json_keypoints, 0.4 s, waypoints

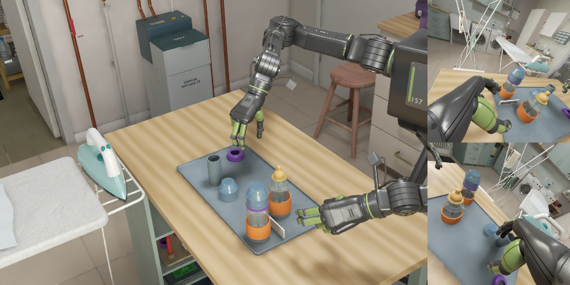R 508 -349 964, 1 1 -100, 100 -2 1, 62, tips 15 8 124, 24 85 125, 7 85 125, -10 41 66, -22 39 60. L 615 -43 936, -21 -81 -55, -97 25 0, 70, tips 15 -4 124, 23 -89 126, 6 -90 125, -9 -40 66, -22 -39 59. Base. Camera 1434 517 1774, -56 -63 -54, -71 70 -8
{"right": {"points": [506.9, -351.1, 1083.5, 466.9, -348.5, 963.2, 548.6, -350.1, 963.8], "thumb": [15.3, 8.3, 124.3], "index": [23.7, 85.0, 125.3], "middle": [6.6, 85.0, 125.2], "ring": [-9.8, 40.6, 65.5], "little": [-21.5, 38.9, 59.5]}, "left": {"points": [639.6, 53.5, 1002.7, 571.2, -32.1, 936.1, 658.6, -54.6, 936.5], "thumb": [14.9, -4.3, 124.0], "index": [23.3, -89.5, 125.5], "middle": [6.0, -89.6, 125.1], "ring": [-9.5, -39.8, 65.7], "little": [-21.6, -38.6, 59.1]}, "base": [0.0, 0.0, 0.000]}

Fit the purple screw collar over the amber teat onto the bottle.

{"right": {"points": [457.4, -469.9, 993.4, 419.7, -486.9, 873.6, 494.4, -453.2, 873.3], "thumb": [15.4, 8.4, 124.3], "index": [23.6, 85.6, 125.1], "middle": [6.6, 85.0, 125.3], "ring": [-9.8, 40.2, 66.0], "little": [-21.2, 38.7, 59.7]}, "left": {"points": [639.7, 53.5, 1002.5, 571.1, -32.1, 936.0, 658.9, -54.8, 936.4], "thumb": [14.6, -4.4, 123.9], "index": [23.3, -89.7, 125.5], "middle": [6.0, -89.7, 125.1], "little": [-21.1, -39.1, 58.6]}, "base": [-0.1, 0.1, 0.000]}
